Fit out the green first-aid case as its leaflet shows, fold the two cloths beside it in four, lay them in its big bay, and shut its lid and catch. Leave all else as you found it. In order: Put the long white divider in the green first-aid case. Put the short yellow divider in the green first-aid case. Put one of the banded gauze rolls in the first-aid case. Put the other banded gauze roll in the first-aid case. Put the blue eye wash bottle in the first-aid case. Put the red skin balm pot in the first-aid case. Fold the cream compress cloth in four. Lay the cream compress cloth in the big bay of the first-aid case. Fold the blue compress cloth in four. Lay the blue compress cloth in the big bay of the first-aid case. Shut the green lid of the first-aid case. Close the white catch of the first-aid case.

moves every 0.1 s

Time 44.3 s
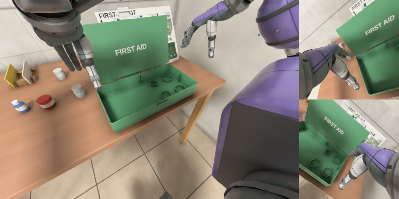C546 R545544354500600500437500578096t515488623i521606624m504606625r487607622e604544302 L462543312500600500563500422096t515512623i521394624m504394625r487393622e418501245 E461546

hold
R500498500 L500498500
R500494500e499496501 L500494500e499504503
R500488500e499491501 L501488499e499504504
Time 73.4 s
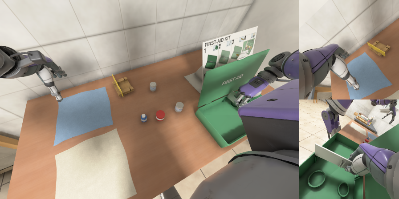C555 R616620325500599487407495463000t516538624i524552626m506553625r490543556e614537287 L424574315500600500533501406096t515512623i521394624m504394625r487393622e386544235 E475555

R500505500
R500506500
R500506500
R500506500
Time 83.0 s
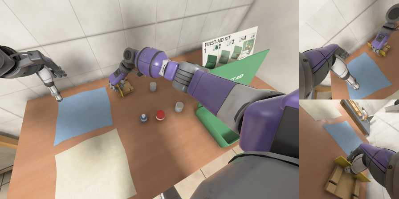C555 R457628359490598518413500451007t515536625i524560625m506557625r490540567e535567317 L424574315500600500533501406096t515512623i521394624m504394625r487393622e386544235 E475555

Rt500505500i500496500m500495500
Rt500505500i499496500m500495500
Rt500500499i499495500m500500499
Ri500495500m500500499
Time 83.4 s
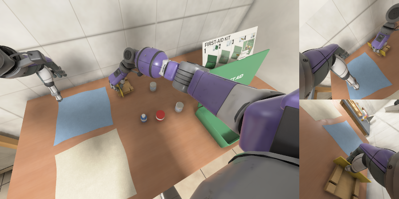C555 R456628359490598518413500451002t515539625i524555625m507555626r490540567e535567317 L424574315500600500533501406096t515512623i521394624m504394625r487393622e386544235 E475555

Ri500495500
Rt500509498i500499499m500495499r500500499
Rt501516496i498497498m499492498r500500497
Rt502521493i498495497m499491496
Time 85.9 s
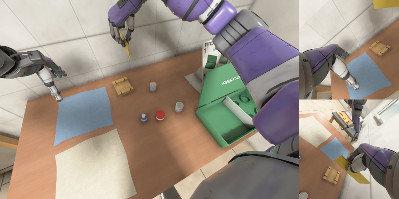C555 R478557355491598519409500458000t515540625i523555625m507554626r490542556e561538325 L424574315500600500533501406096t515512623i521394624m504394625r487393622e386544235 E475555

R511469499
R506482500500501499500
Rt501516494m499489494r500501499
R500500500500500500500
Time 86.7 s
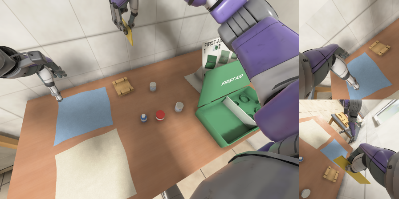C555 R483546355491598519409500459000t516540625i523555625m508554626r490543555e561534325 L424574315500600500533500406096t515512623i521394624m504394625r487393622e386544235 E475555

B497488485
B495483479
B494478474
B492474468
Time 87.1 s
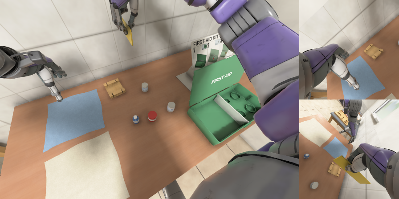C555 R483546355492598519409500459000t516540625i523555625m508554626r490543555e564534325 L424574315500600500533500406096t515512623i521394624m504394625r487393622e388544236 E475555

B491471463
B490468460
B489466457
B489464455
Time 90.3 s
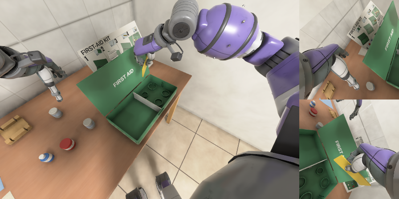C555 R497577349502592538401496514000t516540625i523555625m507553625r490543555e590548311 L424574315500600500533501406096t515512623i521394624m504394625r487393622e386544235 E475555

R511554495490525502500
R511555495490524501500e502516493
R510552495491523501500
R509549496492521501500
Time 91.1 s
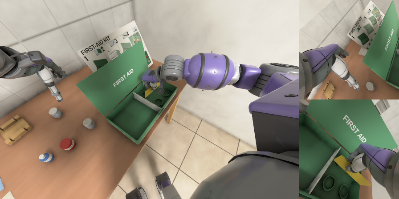C555 R504613345512598517418500558000t516540625i523555625m507553625r490543555e591561306 L424574315500600500533501406096t515512623i521394624m504394625r487393622e386544235 E475555

hold
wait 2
R501500501498495499500
R502500501495490498500
R502502501496493499500
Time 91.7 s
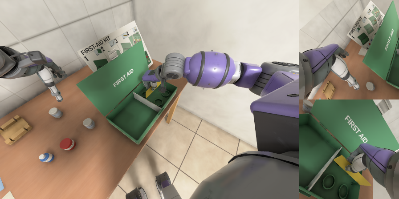C555 R504613346512598515414503552000t516540625i523555625m507553625r490543555e591559306 L424574315500600500533501406096t515512623i521394624m504394625r487393622e386544235 E475555

R501505502497498501500
R502505502
R502503503501500500500
R501504501503500498500
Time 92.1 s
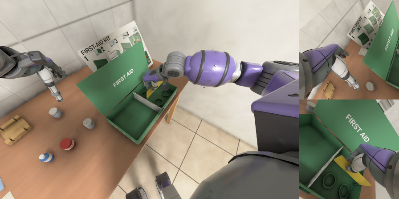C555 R505615346511599513413503550000t516540625i523555625m507553625r490543555e592559306 L424574315500600500533501406096t515512623i521394624m504394625r487393622e386544235 E475555

R499506498505500497500
hold
hold
R500500500500500499500t499515495
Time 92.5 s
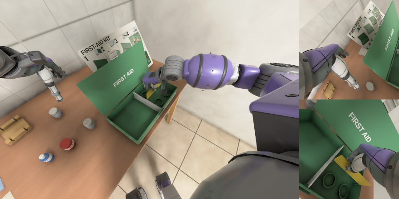C555 R505616346514598517414504550000t516540625i524555625m507553625r490543555e591561306 L424574315500600500533500406096t515512623i521394624m504394625r487393622e386544235 E475555

hold
hold
hold
R499501500501499500500
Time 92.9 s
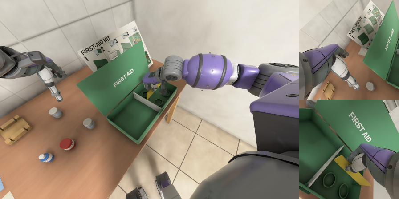C555 R505617346515597517414504550000t516540625i523555625m507553625r490543555e591561306 L424574315500600500533501406096t515512623i521394624m504394625r487393622e386544235 E475555

hold
R500503500
R500505500
R500506499
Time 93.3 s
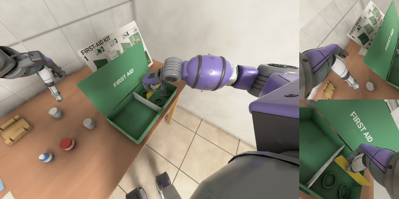C555 R505618346515597518413504549000t516540625i523555625m507553625r490543555e591561306 L424574315500600500533501406096t515512623i521394624m504394625r487393622e386544235 E475555

R500506500
R500506500
R500506500
R500506500
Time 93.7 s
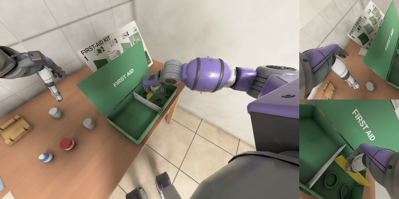C555 R505621346515597518413504549000t516540625i523555625m507553625r490543555e590562305 L424574315500600500533501406096t515512623i521394624m504394625r487393622e386544235 E475555

R500506500
R500506500
R500505500
R500505500
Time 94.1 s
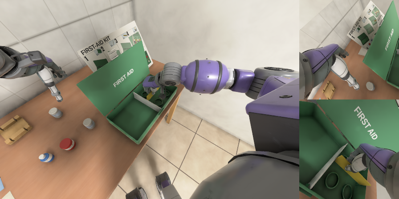C555 R505623346515597518413504549000t516540625i523555625m507553625r490543555e590563305 L424574315500600500533501406096t515512623i521394624m504394625r487393622e386544235 E475555

R500506500
R500506500
R500506500
R500506500
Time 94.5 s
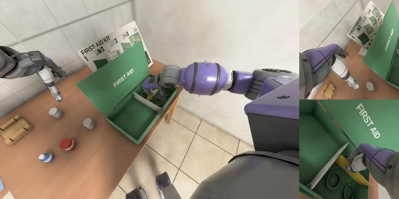C555 R505626346515597518413504550000t516540625i523555625m507553625r490543555e590564305 L424574315500600500533501406096t515512623i521394624m504394625r487393622e386544235 E475555

R500506500
R500505500
R500506500
R500506500
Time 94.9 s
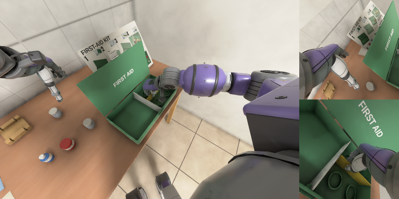C555 R505628346515597518413504549000t516540625i523555625m507553625r490543555e589565304 L424574315500600500533501406096t515512623i521394624m504394625r487393622e386544235 E475555

R500506500
R500505500
hold
R500500500
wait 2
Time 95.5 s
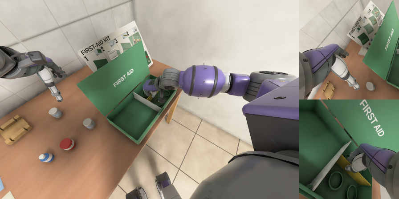C555 R505629346515597518413504550000t515540625i523555625m507553625r490543555e589566304 L424574315500600500533500406096t515512623i521394624m504394625r487393622e386544235 E475555

hold
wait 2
Rt499510496i499495498m499494497 L493500497500507500500
Rt500502499i500499499m500499499 L485500494500514500500
Rt500499500i500501500m500501500 L478501491500520500500
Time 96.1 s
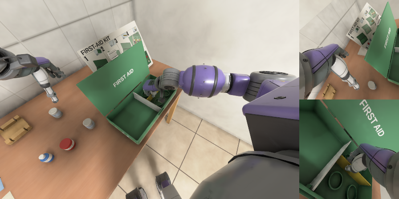C555 R505629346515597518413504549000t515539625i524555625m507553625r490543555e589566304 L421574314499600500524500403096t515512623i521394624m504394625r487393622e384543230 E475555

R500498500t500499500i500502500m500502500 L475501489499524499500
R500485500t500498500i500502500m500502500 L473501489500526499500
R499471499t500501500i499500500m500500499 L474500489500526500500
R494464494500499499500t500496500i500504500m500504500 L478500491500521500500
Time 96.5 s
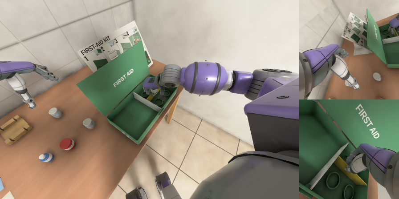C555 R505625346515597518413504550004t516537625i524557625m507555625r490543555e590564305 L412574310500600500492500400096t515512623i521394624m504394625r487393622e382542217 E475555

R488467486499498498500t500491499i500509500m500509500r500498504 L484500494500515500500
R476477474499495498500t500486499i501515500m500515501r500499505 L491500497501509500500
R466487462499493498500t500483499i500518500m500517500r500499505
R460492454499492497500t500482500i500518500m499518500r500499506
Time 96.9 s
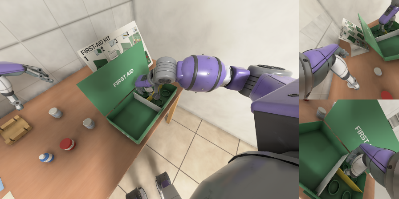C555 R495613335516597518410506544030t516525624i524571625m507569625r490542560e584565308 L406574308500600501473501404096t515512623i521394624m504394625r487393622e381542214 E475555

R460493455499492497500t499483500i500516500m499517500r500499505e460515512 L500501500
R460494455499492497500i500509500r500499504e455514512
R459494455499492497500t500494500r500499502e450514509
R459495457499492497500e446513506
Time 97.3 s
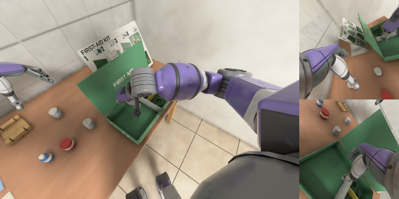C555 R478610316518597519406511533061t515509624i524585625m506585625r490540565e565571313 L406574308500600501473501404096t515512623i521394624m504394625r487393622e381542214 E475555

R456495458499491497500r500500501
R453497461499490497500
R450499466499491498500
R447504476500493502500
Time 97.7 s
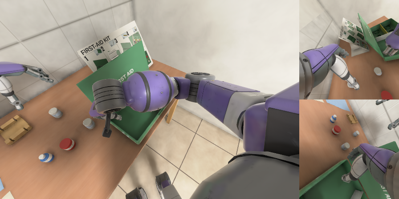C555 R458608300520596520403516520062t515508624i524585625m506586625r490540566e540575313 L406574308500600501473501404096t515512623i521394624m504394625r487393622e381542214 E475555

R445508485501494506500
R446513499501494509500e470502490
R449517510501495509500
R457516514501496508500
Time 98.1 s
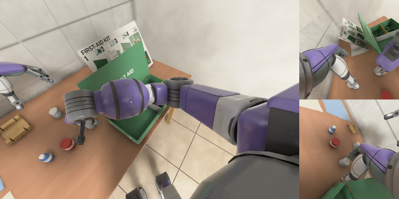C555 R435613298509597523401506512062t515508624i524585625m506586625r490540566e525576309 L406574308500600501473501404096t515512623i521394624m504394625r487393622e381542215 E475555

R468512512501497506500
R482507508500498504500
hold
hold
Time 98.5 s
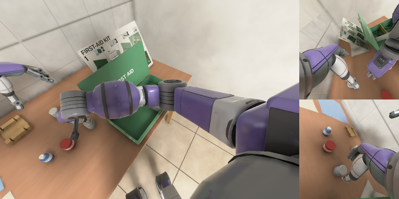C555 R426617301503597523400501509062t515508624i524585625m506586625r490540566e521577307 L406574308500600501473501404096t515512623i521394624m504394625r487393622e382542214 E475555

hold
hold
R500513503
R500525506
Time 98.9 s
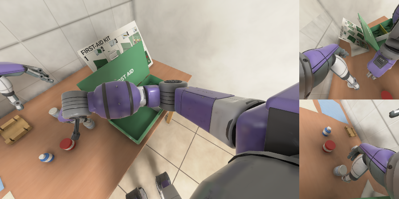C555 R426617301503597523400501509062t515508624i524585625m506586625r490540566e521577306 L406574308500600501473501404096t515512623i521394624m504394625r487393622e381542214 E475555

R501530508 L500500500
R501526507
R500516504
R500505502
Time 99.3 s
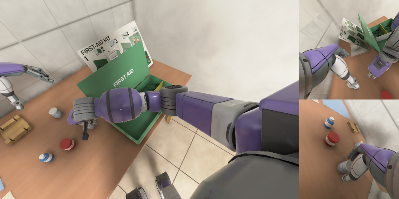C555 R426629304503597523400501509062t515508624i524585625m506586625r490540566e522581304 L406574308500600501473501404096t515512623i521394624m504394625r487393622e381542214 E475555

hold
Rt500503500i500497500m500497500
Rt500505500i500495500m500495500
Ri500495500
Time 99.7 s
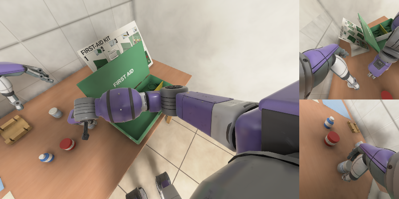C555 R426629305503597523400501509056t515511625i524582625m506582625r490540566e523581304 L406574308500600501473501404096t515512623i521394624m504394625r487393622e381542214 E475555

Rt500504500i500495500m500495500
Rt500504500i500495500m500495500
Rt500504500i500495500m500495500
Rt500504500i500495500m500495500
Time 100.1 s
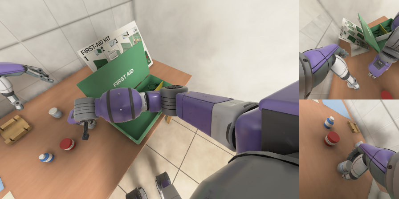C555 R426629305503597523400501509046t515516625i524576625m506577625r490540566e523581304 L406574308500600501473501404096t515512623i521394624m504394625r487393622e381542214 E475555

Rt500504500i500495500m500495500
Rt500504500i500495500m500495500
Rt500504500i500495500m500495500
Rt499504500i500495500m500495500
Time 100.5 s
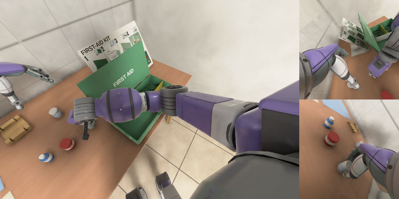C555 R426629305503597523400501509036t515519625i524571625m506571625r490540566e523581304 L406574308500600501473501404096t515512623i521394624m504394625r487393622e381542214 E475555

Rt499500500i500499500m500495500
Rt500502500i500499500m501500500
Rt501508499i500497499m500499499r500500499
Rt501513498i499495499m500497499r500500497
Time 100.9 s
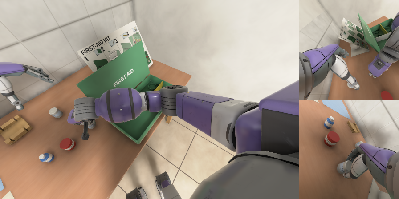C555 R426629305503597523400501509035t515520625i524570625m506570625r490540566e522581304 L406574308500600501473501404096t515512623i521394624m504394625r487393622e381542214 E475555

Rt501515497i499494499m500494498
Rt501513497m500494498r500500497
Rt501514497i499491498m500492498r500500497
Rt501513497
Rr500500497
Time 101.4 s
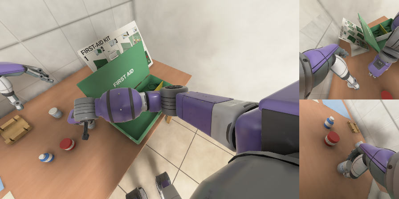C555 R426629305503597523400501509033t515521624i524570625m506569625r490540561e523581304 L406574308500600501473501404096t515512623i521394624m504394625r487393622e381542214 E475555

hold
R500498500i499493499m500494498r500501497
R500486500
R502472499e501489510
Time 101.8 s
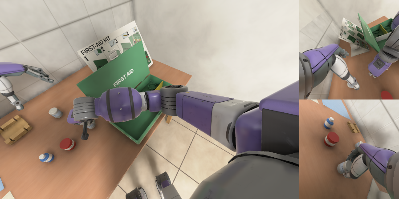C555 R426627304503597523400501509033t515521624i524569626m506569625r490541558e522580305 L406574308500600501473501404096t515512623i521394624m504394625r487393622e381542214 E475555

R512467495499499501500t502514497r500501498e510489513
R525469490497498501500
R539473487495497502500
R549477486494497503500
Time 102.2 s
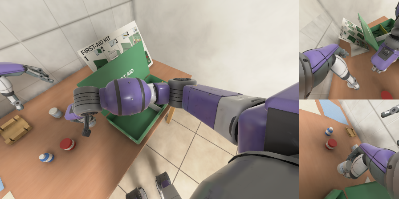C555 R435613301500598520400498506033t516521624i524570626m506569625r490542556e531577310 L406574308500600501473501404096t515512623i521394624m504394625r487393622e382542214 E475555

R554482494495497503500
R555485506497497503500
R553490520500499503500e563485507
R551494530501500503500
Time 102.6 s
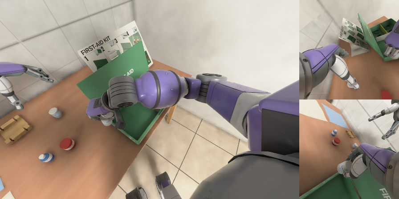C555 R458607302494598516400493503033t516521624i524570626m506569625r490542556e556574313 L406574308500600501473501404096t515512623i521394624m504394625r487393622e381542214 E475555

R548497535502500502500
R548500536502499501500
R546501536502497500500
R546501537502495498500
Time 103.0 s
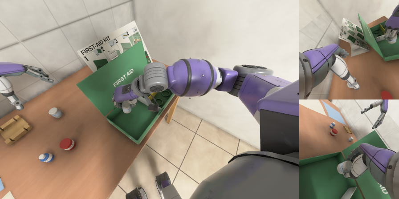C555 R478606317491598519400491501033t516521624i524570626m506569625r490542556e581564311 L406574308500600501473501404096t515512623i521394624m504394625r487393622e381542214 E475555

R545502537501494497500
R545503536501495497500
R546503536502495497500
R546503536502495497500
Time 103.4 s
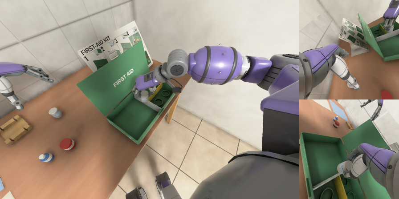C555 R498607333494598521400495493033t516521624i524570626m506569625r490542556e595553306 L406574308500600501473501404096t515512623i521394624m504394625r487393622e381542214 E475555

R545503536501495497500
R545504536501495497500
R544505535501495497500
R540508531501495497500
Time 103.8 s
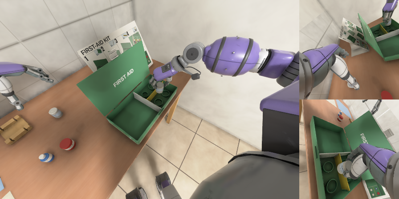C555 R517609348496597522401499486033t516521624i524570626m506569625r490542556e601548302 L406574308500600501473501404096t515512623i521394624m504394625r487393622e381542214 E475555

R529516523
R517525513501498499500
R507529505e496507502
R502528501
